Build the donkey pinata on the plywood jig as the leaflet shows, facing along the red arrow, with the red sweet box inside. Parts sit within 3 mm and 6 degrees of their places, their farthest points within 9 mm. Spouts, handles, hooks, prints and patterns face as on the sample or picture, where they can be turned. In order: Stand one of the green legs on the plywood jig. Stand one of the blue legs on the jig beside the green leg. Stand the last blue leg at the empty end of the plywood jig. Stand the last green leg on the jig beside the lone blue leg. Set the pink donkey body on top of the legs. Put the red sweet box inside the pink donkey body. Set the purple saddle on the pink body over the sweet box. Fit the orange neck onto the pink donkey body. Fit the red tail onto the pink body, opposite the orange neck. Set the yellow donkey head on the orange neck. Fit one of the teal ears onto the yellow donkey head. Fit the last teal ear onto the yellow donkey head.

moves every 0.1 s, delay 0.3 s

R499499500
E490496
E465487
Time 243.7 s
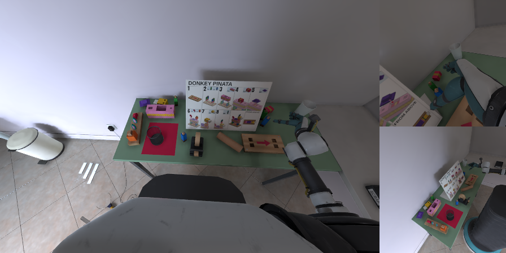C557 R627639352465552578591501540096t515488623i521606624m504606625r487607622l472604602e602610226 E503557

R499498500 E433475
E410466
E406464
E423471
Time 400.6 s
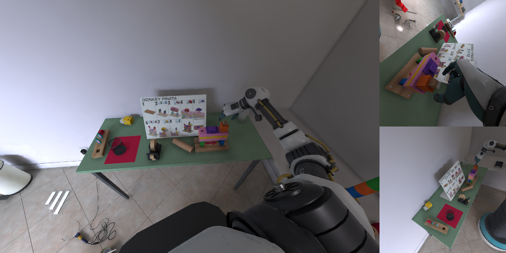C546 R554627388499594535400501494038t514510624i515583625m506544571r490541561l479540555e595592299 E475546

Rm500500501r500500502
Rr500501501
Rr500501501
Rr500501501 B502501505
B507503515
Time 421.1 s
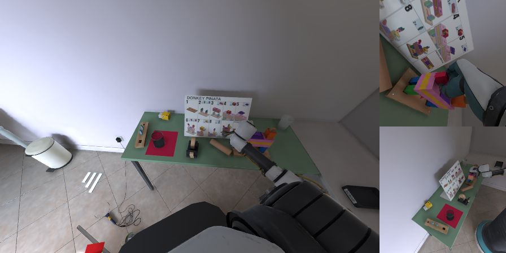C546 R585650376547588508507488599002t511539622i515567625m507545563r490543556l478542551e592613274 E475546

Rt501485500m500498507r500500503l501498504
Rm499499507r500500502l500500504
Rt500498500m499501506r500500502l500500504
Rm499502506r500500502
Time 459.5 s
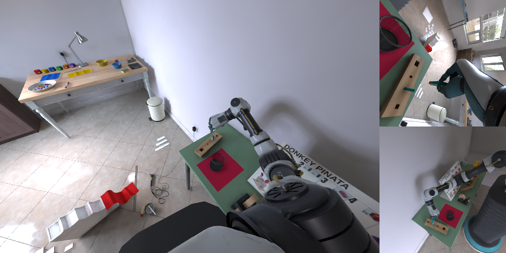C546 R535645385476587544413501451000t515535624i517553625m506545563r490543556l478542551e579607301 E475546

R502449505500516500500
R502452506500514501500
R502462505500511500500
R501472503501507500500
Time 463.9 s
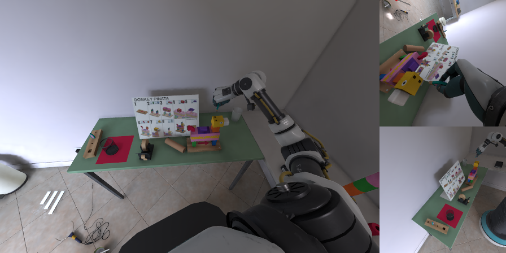C546 R538606390497586551400501493000t516535624i517553625m506545563r490543556l478542551e591592302 E475546

R497517500501504500500
R497521499501504500500
R498518499
R499509499
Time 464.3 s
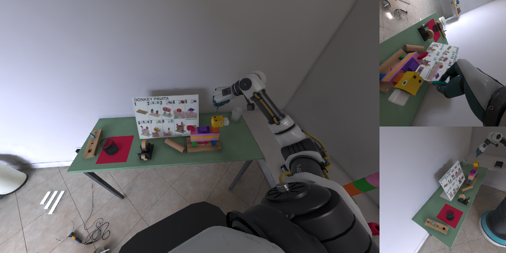C546 R538608390497586551400500494000t516535624i517553625m506545563r490543556l478542551e591593302 E475546

R499502499t501511497
hold
hold
hold
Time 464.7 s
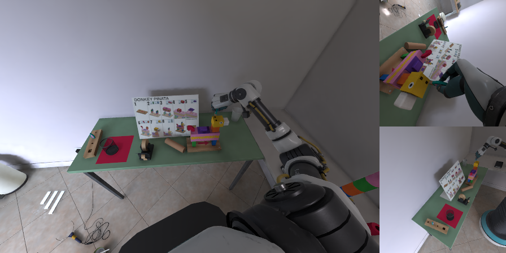C546 R537615391499586552400500498000t516535624i517553625m506545563r490543556l478542551e591597299 E475546

R499500499500501500500
R499503499
R499504499
R499504499
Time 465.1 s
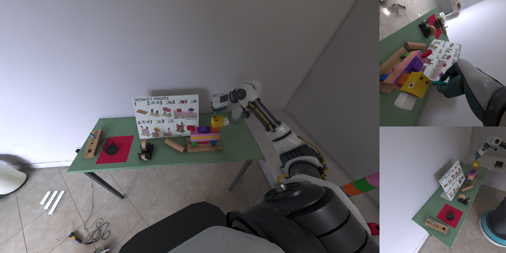C546 R537616391499585552400500498000t515535624i517554625m506545563r490543556l478542551e591597299 E475546

R499504499
R499504498501500500500
R499504499
R500504499
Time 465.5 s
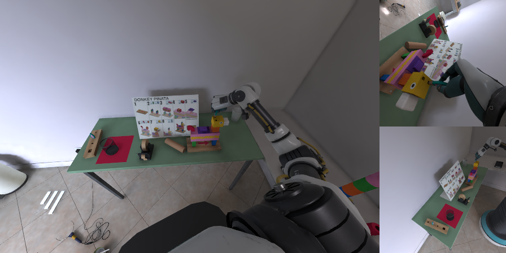C546 R537618391500586552400500499000t515535624i517554625m506545563r490543556l478542551e590598298 E475546

R499498499
hold
hold
R499498499
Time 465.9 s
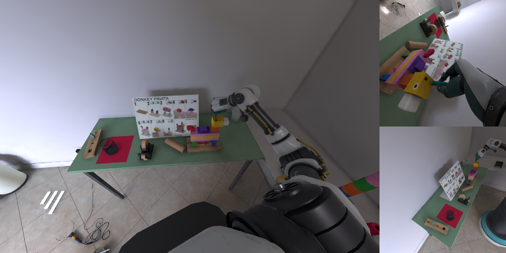C546 R537620390499585553400500499000t515535624i517554625m506545563r490543556l478542551e591598298 E475546

hold
hold
R499499499
R499501499501501502500t503512496i502488495
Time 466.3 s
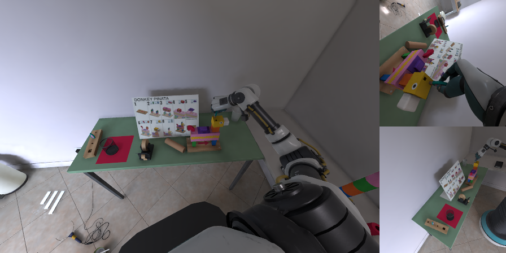C546 R537619390499585553400500499000t515535624i517554625m506545563r490543556l478542551e591598298 E475546

R499503499501503503500
R500504499502503502500
R500504499502502502500
R499504499
R499504499
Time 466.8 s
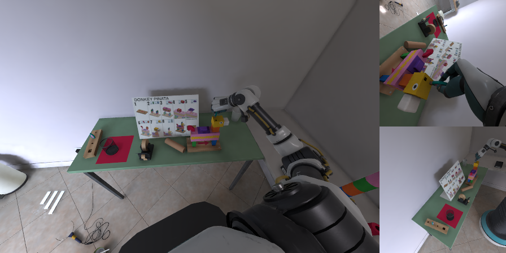C546 R537620390499585553400497501000t515535624i517554625m506545563r490543556l478542551e593598296 E475546

R499505499
R499504499
R499506499
R499507499
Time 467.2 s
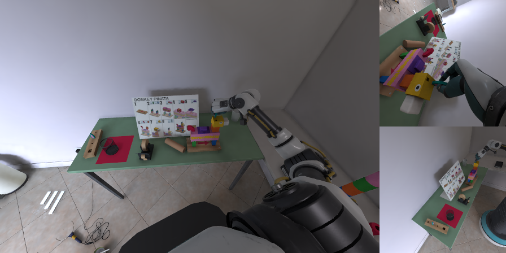C546 R537622390498584555400496502000t516535624i517554625m506545563r490543556l478542551e593598295 E475546

R500509500
R500498500
R500497500
R499498501500500500500
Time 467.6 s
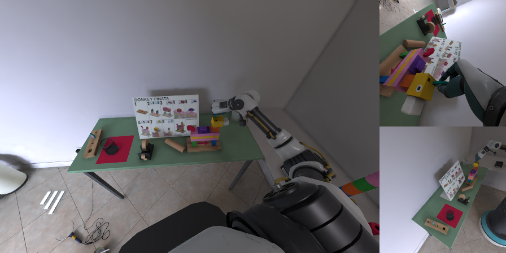C546 R537623391498583556400496502000t513537623i516555626m507545563r490543556l478542551e593599295 E475546

hold
hold
hold
R500499499500496500500
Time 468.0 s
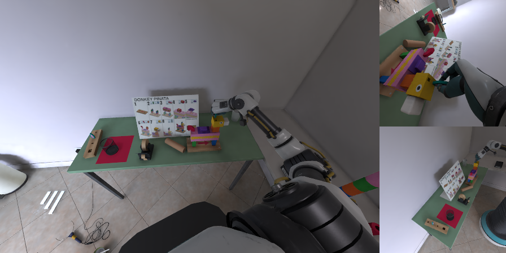C546 R537623391498584555400496502000t515536624i516555625m507545563r490543556l478542551e593598295 E475546

R501499499500492500500
hold
hold
hold
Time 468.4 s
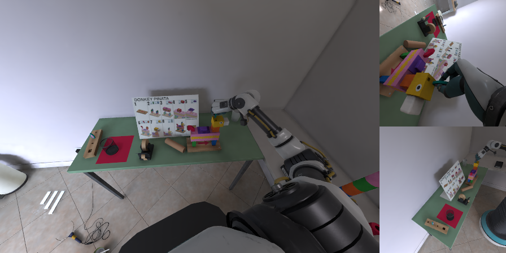C546 R537623391496583555400496498000t515536624i516555625m507545563r490543556l478542551e594598295 E475546

Rt502507498i502490497
Rt501503499i501496499
Rt500499500i500501500
Rt500497500i499503500
Rt500495500i499505499
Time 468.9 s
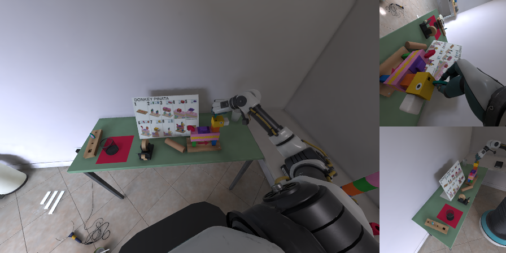C546 R537623390494583555400496495000t516536624i517555626m507545563r490543556l478542551e594597296 E475546

Rt500482500i499520499m500500502r500498504l501498504
Rt500486501i499517500m500499507l500499503
Rt500491500m500499505r500498507l501498506
Rm500500506r500499504l500499503
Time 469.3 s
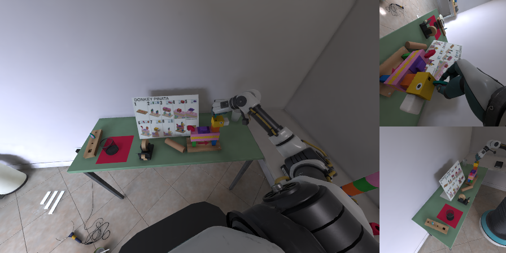C546 R538623390494584555400496495003t515533624i516558626m507545563r490543556l478542551e594597296 E475546

Rm500500505r500500504l500500503
Rr500500502l500500502
Rm500500503r500500502l501499502
R499496499r500500502l501499502
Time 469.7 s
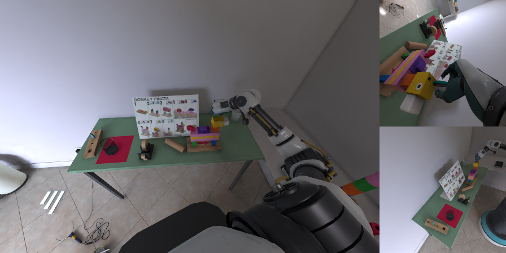C546 R537623390494583555400496495024t515520624i515574626m507544569r490541562l479540556e594597295 E475546

R499488499i500499500
R499479500r500499501
R499471504
R499468511
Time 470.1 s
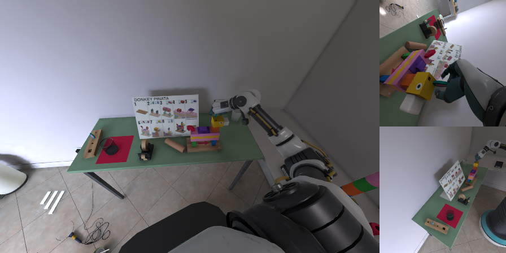C546 R537622390494583555400496495024t515520624i515574626m507544574r490541565l479539559e594596296 E475546

R499476524
R499489532
R498496529
R498498521500500499500
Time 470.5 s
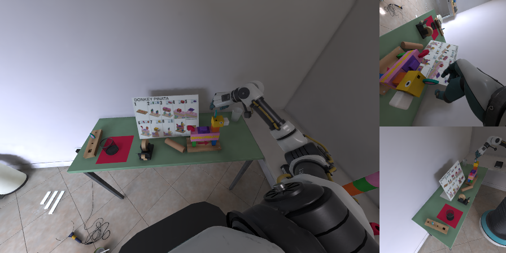C546 R538611394494583555400496495024t515520624i515574626m507544574r490540566l479539559e588596303 E475546

R499498510
hold
hold
R500497498500500500500
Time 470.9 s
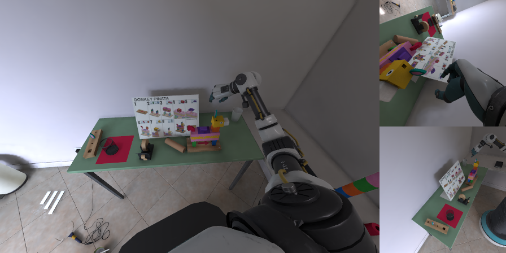C547 R537610405494584554400496495024t515520624i515574626m507544574r490540566l479539559e576598310 E475546

R499498498
B501500502
B505500508
B511501517
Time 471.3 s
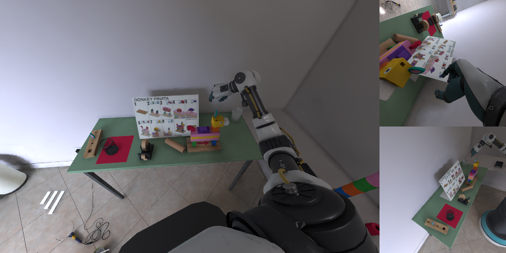C546 R538609406494584554400496495024t515520624i515574626m507544574r490540566l479539559e576598311 E475546

B517502526
B522502534
B527502542
B531503550
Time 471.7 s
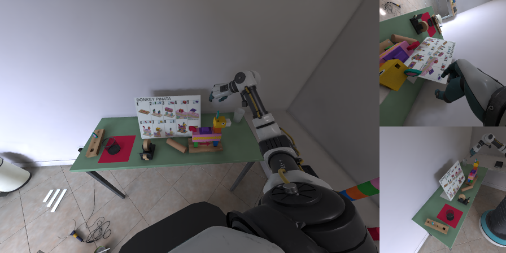C546 R537609406494584555400496495024t515520624i515574626m507544574r490540566l479539559e575598312 E475546

B535504557
B538505562
B542505566
B545506571
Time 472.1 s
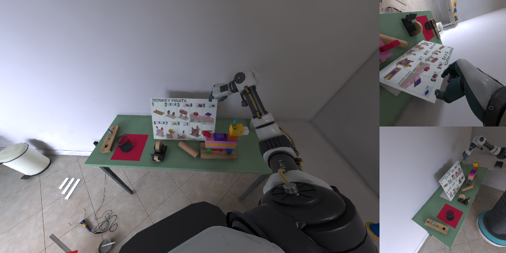C546 R537609405494584554400496495024t515520624i515574626m507544574r490540566l479539559e576598311 E475546

B546506575
B548507578
B549507578
B549507578
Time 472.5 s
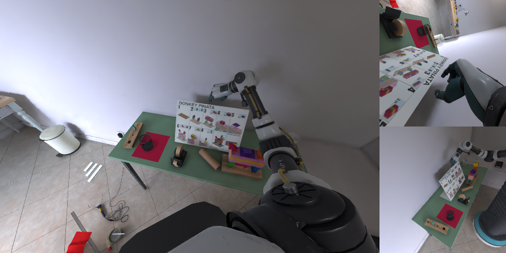C546 R537609405494584554400496495024t515520624i515574626m507544574r490540566l479539559e572598315 E475546

B548507578
B547506575
B545506572
B542505569
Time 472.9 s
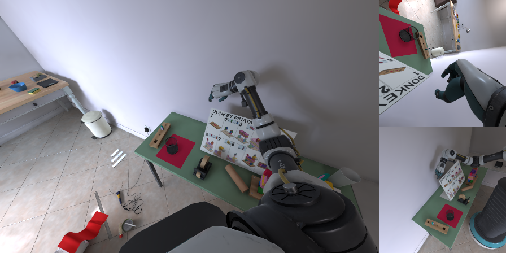C547 R537609405494584554400496495024t515520624i515574626m507544574r490540566l479539559e576598310 E475546

B539505563
B536504558
B532504550
B527503544
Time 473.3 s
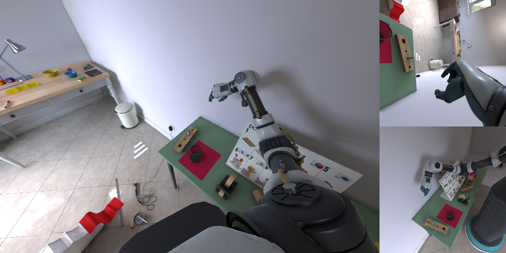C547 R537610405494584554400496495024t515520624i515574626m507544574r490540566l479539559e577598310 E475546

B522502536
B517501528
B512501519
B506501509
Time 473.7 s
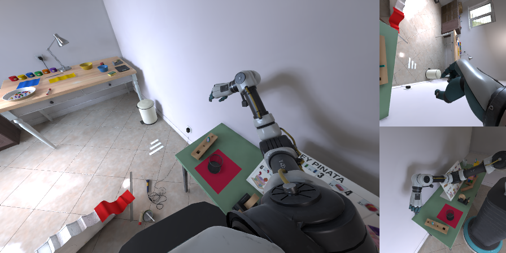C547 R538609405494584554400497495024t515520624i515574626m507544574r490540566l479539559e576598311 E475546

hold
hold
hold
hold
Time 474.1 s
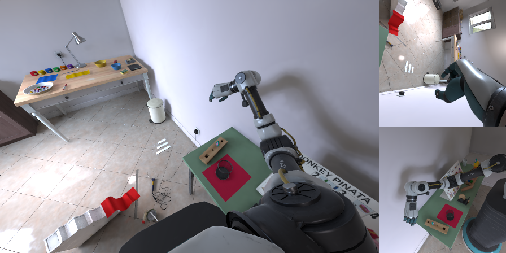C547 R538609404494584554400496495024t515520624i515574626m507544574r490540566l479539559e578598309 E475546

R498499501
hold
hold
hold
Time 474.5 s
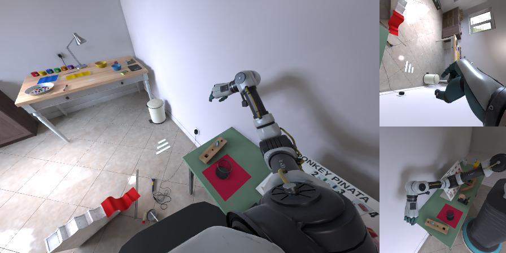C546 R537609405494584554400496495024t515520624i515574626m507544574r490540566l479539559e576598311 E475546

hold
R502509493500497500500
R505521488500493500500
R508534482499489499500
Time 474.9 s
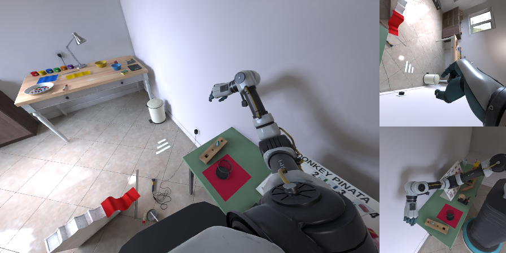C547 R537609405494584554400496495024t515520624i515574626m507544574r490540566l479539559e576598311 E475546

R509540479499485499500
R509544478499483499500
R509542479499482499500
R509540479499482499500
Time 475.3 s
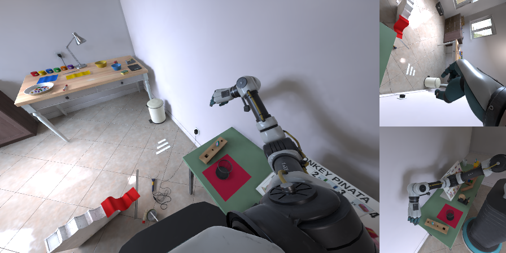C546 R540620400488584552401497483024t515520624i515574626m507544574r490540566l479539559e582599306 E475546

R508541479499482498500
R509541479499482498500
R508541479499483499500
R509542479500483499500
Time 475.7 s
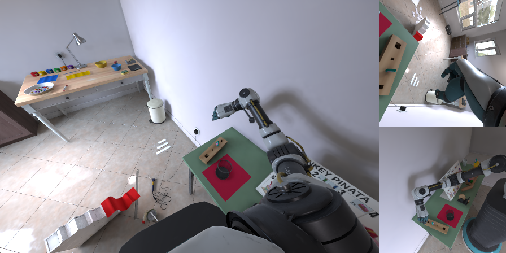C546 R543637393478585548408498461024t515520624i515574626m507544574r490540566l479539559e583601303 E475546

R508541480500485498500
R506532483500488498500
R504521488500492499500
R502510493
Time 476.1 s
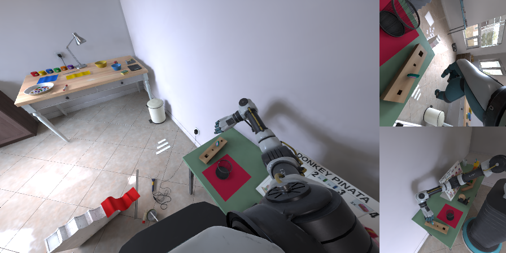C546 R547658383467586539423499436024t515520624i515574626m507544574r490540566l479539559e577606303 E475546

hold
R500498499500500499500
hold
hold
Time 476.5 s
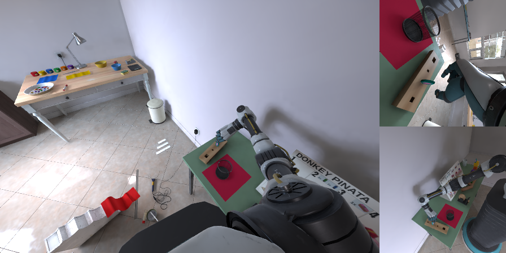C546 R548667378464586536429500429024t515520624i515574626m507544574r490540566l479539559e574607304 E475546

R498506499t500504501i500495500
R498514499
R498520499t500504500i500494500
R499521499t500505500i500494500
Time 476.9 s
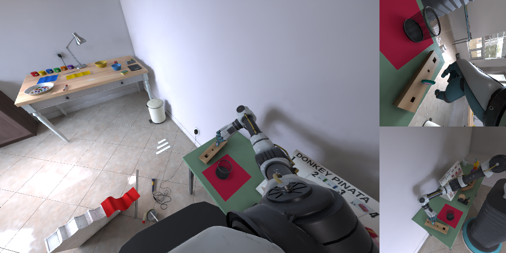C546 R549667379464586536429500429024t515520624i515574626m507544574r490540566l479539559e574607304 E475546

R498519498t500505500i500494500
R499513498i500494500
R499506498t499505500i500494500
Rt499505500i500494500
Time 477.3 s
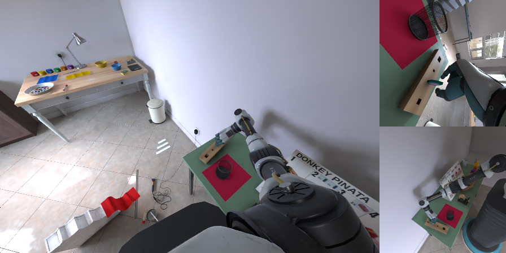C546 R548675379464586535429500429016t516524624i515567626m507544574r490540566l479539559e568608307 E475546

R500498498t500505500i501494500
Rt500505500i501494500
Rt500505500i501494500
Rt500506500i501494500
